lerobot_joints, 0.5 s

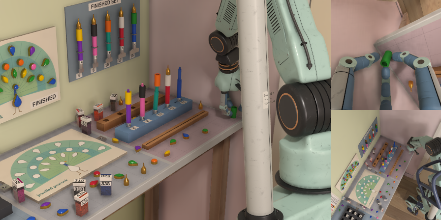R joints 16 22 116 -27 25 -38, 411 -190 34, 8 -27 -96, 69 71 -14, 29, tips 0 -22 146, 19 11 146, -20 11 146. Torso joints 209. Camera -739 886 733, 74 -53 -41, -57 -82 2
{"j1.pos": 16.2, "j2.pos": 22.3, "j3.pos": 116.3, "j4.pos": -27.2, "j5.pos": 25.0, "j6.pos": -38.5, "grip.pos": 20, "thumb_x.pos": 0.0, "thumb_y.pos": -22.2, "thumb_z.pos": 146.1, "index_x.pos": 19.5, "index_y.pos": 11.3, "index_z.pos": 146.5, "middle_x.pos": -19.7, "middle_y.pos": 11.1, "middle_z.pos": 146.1, "t1.pos": 208.8}

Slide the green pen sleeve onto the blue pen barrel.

{"j1.pos": 16.2, "j2.pos": 22.3, "j3.pos": 116.3, "j4.pos": -27.2, "j5.pos": 25.1, "j6.pos": -38.5, "grip.pos": 12, "thumb_x.pos": 0.0, "thumb_y.pos": -15.4, "thumb_z.pos": 146.1, "index_x.pos": 13.2, "index_y.pos": 7.1, "index_z.pos": 146.6, "middle_x.pos": -13.9, "middle_y.pos": 8.0, "middle_z.pos": 146.2, "t1.pos": 208.8}
